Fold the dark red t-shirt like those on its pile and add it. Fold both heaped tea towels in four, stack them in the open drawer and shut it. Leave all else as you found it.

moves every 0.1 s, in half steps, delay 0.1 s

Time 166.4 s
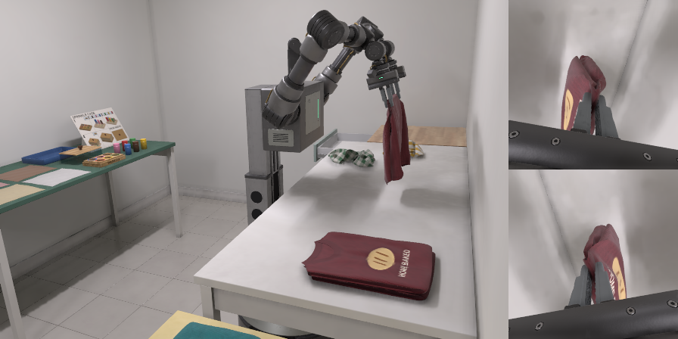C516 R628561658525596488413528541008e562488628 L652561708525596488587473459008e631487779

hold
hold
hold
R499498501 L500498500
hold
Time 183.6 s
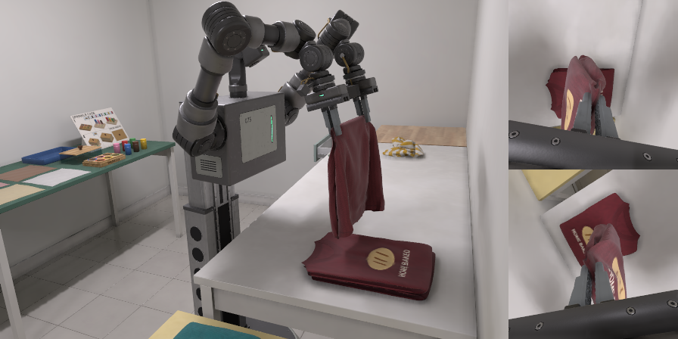C516 R555561538522596484422527556008e484487520 L587562583522596484578473443007e580487656

hold
hold
hold
hold
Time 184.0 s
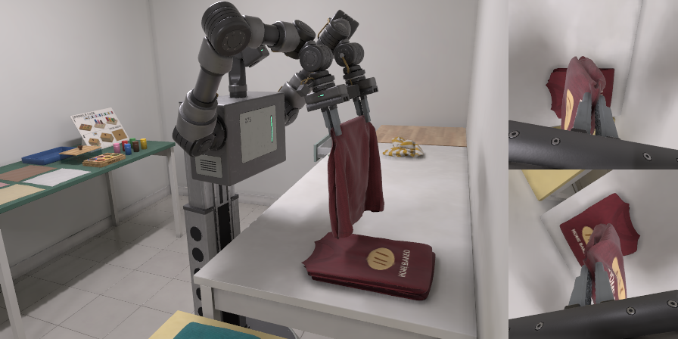C516 R555561538522596484422527556008e484487520 L587562583522596484578473443007e580487656

hold
hold
hold
hold
hold
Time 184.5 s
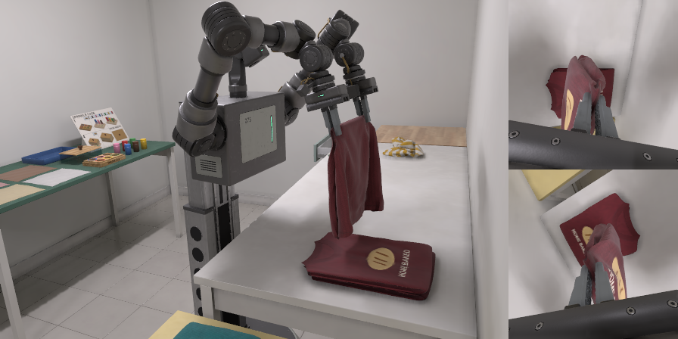C516 R555561538522596484422527556008e484487520 L587562583522596484578473443007e580487656

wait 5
R491498486500496500500 L485498489500496500500
R481496470501492501500 L470496476501492501500
R474496460501490501500 L459494468501490501500
R471496458501490501500 L456494465501490501500
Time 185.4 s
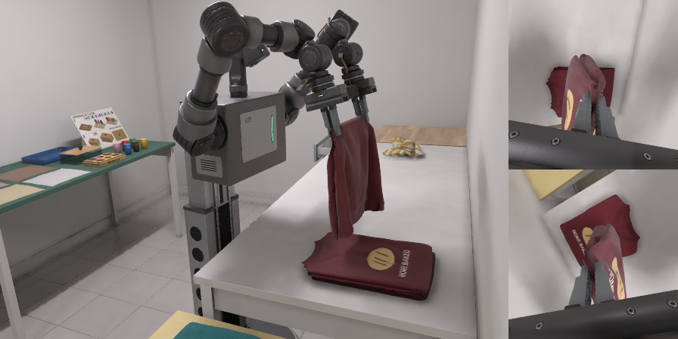C516 R553561535522596485420527554008e480488516 L583561580522596485580474446007e577486651

R470496462500490503500 L457494470500490500500
R470496468500490503500 L458496475500490503500
R469496472499492501500 L456496480500490503500
R466496472500492500500 L455498478500492503500
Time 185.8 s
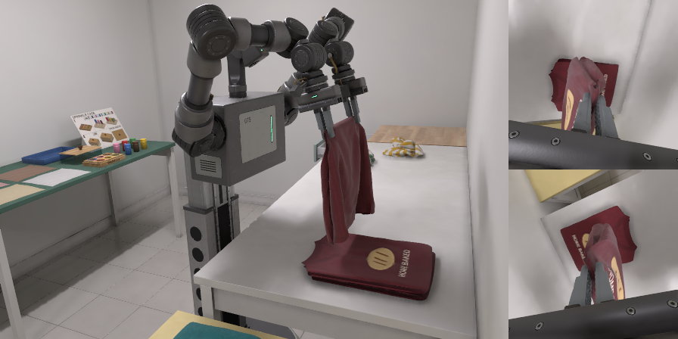C516 R547560527522597487416525549008e473490511 L575560574522597487584475451007e572485644

R460496472501492501500e455502481 L451498480500492500500
R459498474501492501500 L449498481500492500500
R459498482499492501500 L450498487501492501500e468492479
R461498489499494501500 L452498494501494501500
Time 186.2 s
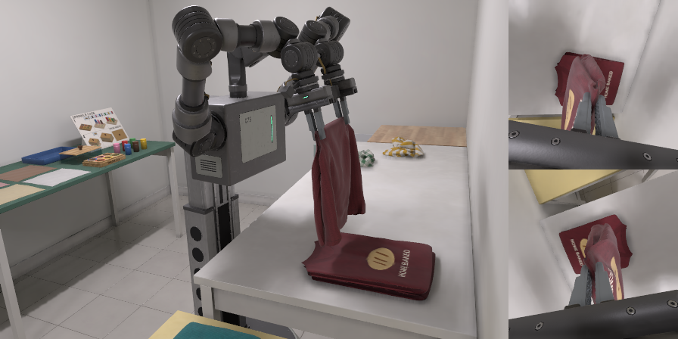C516 R539560522522597489414525545008e464491507 L565560570522597489586475456007e567484638

R462498495500494503500 L452498500500494500500
R460498499 L452498505
R461500505 L451500510499498501500
R457502512500498500500 L450502517
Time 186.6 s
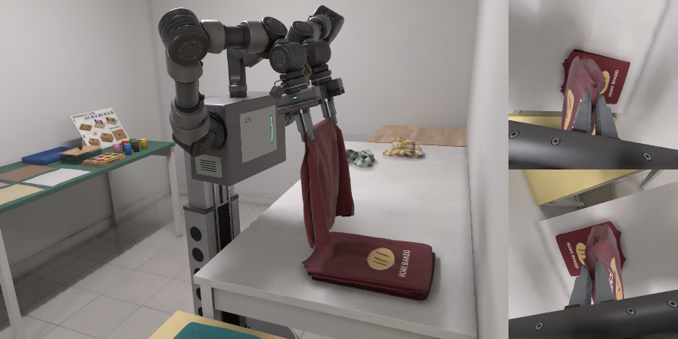C516 R531560521521597490412524542008e457492505 L555560570523597489587475458007e562483637

R450506522 L446506524
R446512527 L446512527
R463522517 L463522517501498501500
R490532505501500501500e500508492 L490532505
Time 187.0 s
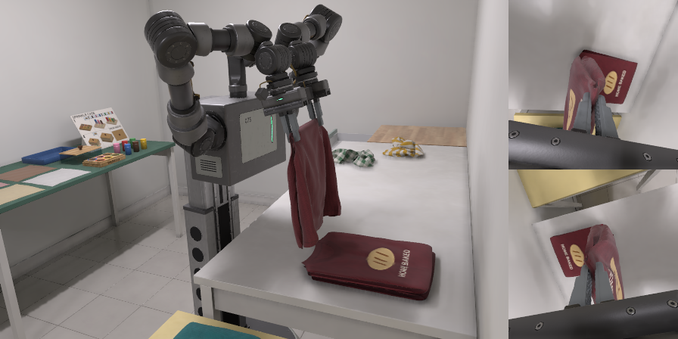C516 R523561524522597489412524541008e451493504 L546561574522597489588475459007e561482637

R521544489 L521544489502500504500
R540554482502500504500 L540554482e530526479
R546554482 L546554482
R543550482 L542550484
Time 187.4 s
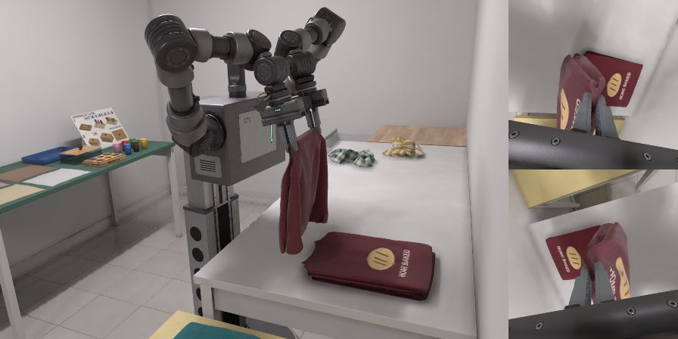C516 R526571523520597490412522542008e458496500 L549571573521597490588477459007e566487632

R537544483 L536544484
R537542483 L537544483
R539544481 L542544481
R544544481 L544544481
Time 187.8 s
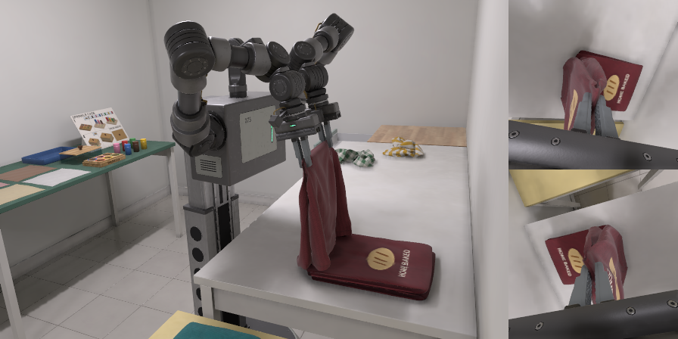C516 R533580519520598490412522542008e467501497 L556580569520597490588477458007e572493628

R544542481 L546542479
R543540482e541520497 L544540481
R542540481e538520497 L540540482
R542540481 L540540482
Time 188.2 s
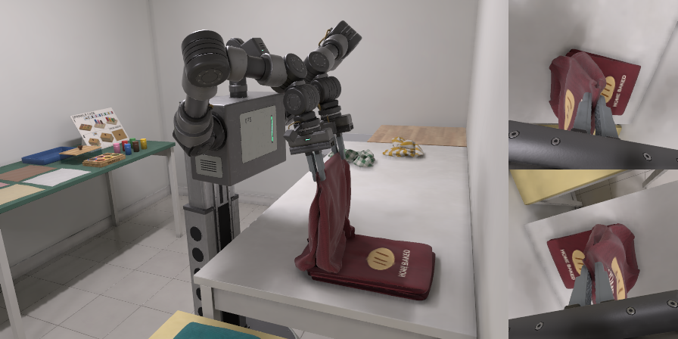C516 R542589515520598491412522542008e475505496 L566588565520597490588478458007e577500624

R540540482 L540540482
R540542482 L542540481e515526484
R540540482 L540540482
R537538483 L539538484
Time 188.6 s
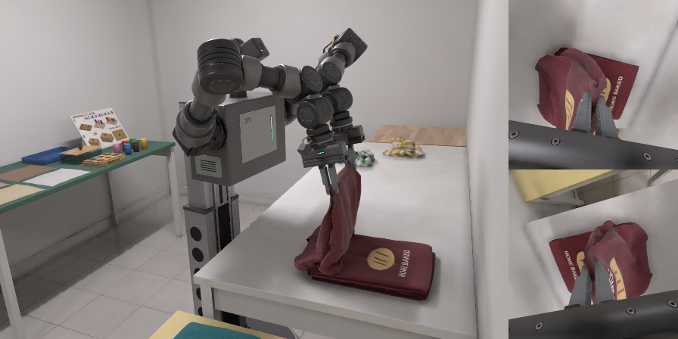C516 R550597512520598491412522542008e483511495 L574597561520597490588477458007e581505621

R537538483 L539538484
R537536483 L537536483
R537536483 L537536483
R536536484 L536536484
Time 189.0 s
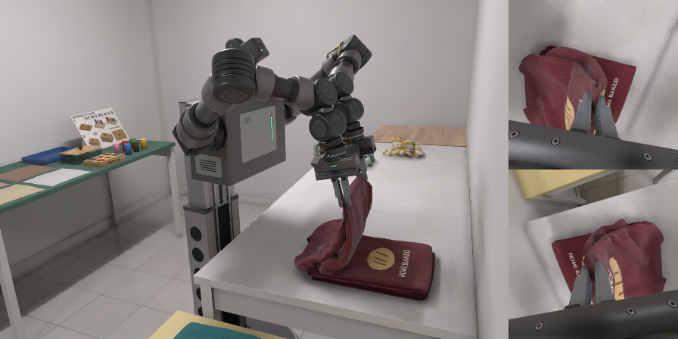C516 R558604508520598491412522542008e490517495 L581604558520597490588478458007e584512618

R535534486 L535534486
R535532486 L535532486
R533530487e529520507 L532532486
R532532486e529520507 L532532486
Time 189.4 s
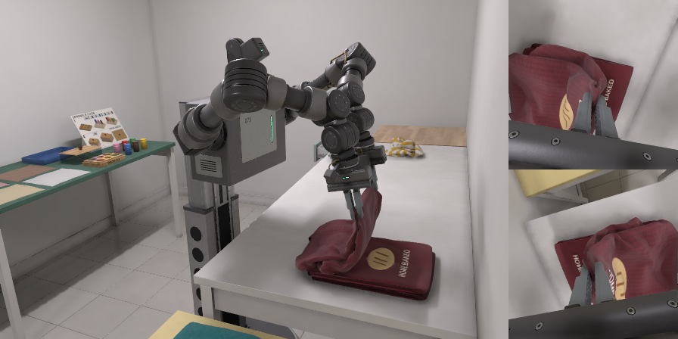C516 R565611505520598491412522542008e496522495 L588611554520597490588477458007e587518616

R530530484e526520507 L531530487
R531528487 L529528486
R528526487 L528528487
R526526489 L528526487
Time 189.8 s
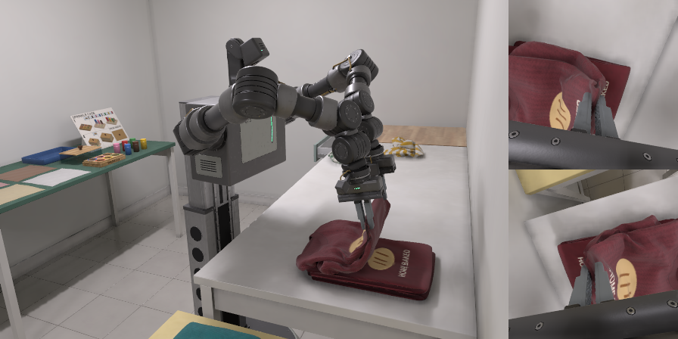C516 R571617502520598490412522542008e502526497 L594617552520597490588478458007e588523613

R526526489 L526524489e501518487
R524522489 L524522489
R514514494 L514514494
hold
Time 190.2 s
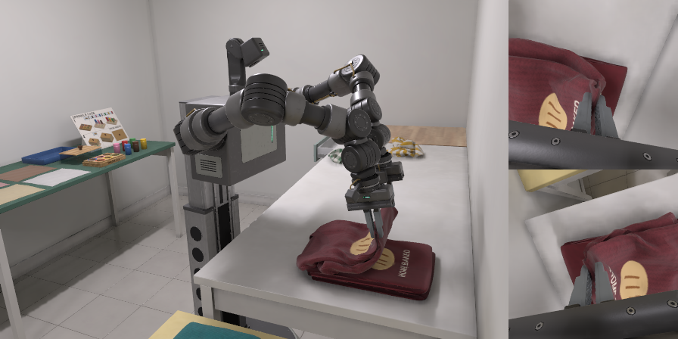C516 R576622499520598490412522542008e506530498 L599622549520597490588477458007e588527611

R500498500 L500498500
hold
R500498500
hold
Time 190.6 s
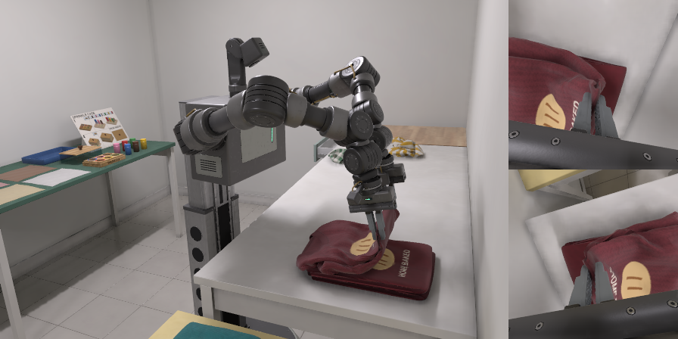C516 R576622499520597490412522541008e506530498 L599622549520597490588477458007e588527611

hold
R501500501 L501500501
R501500501
hold
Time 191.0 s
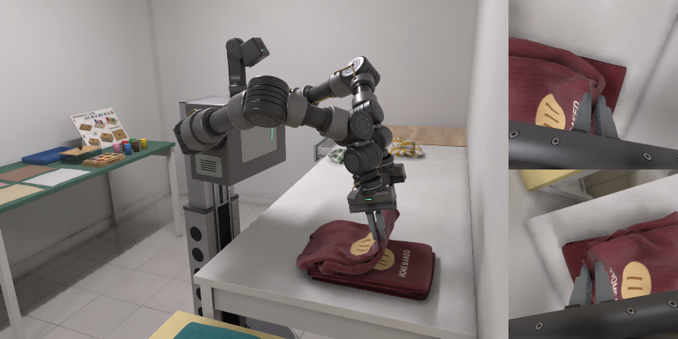C516 R576623499520597490412522542008e506530498 L600623549520597490588477458007e588527612

hold
hold
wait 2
R508508497 L510508495
R519516491 L519516491
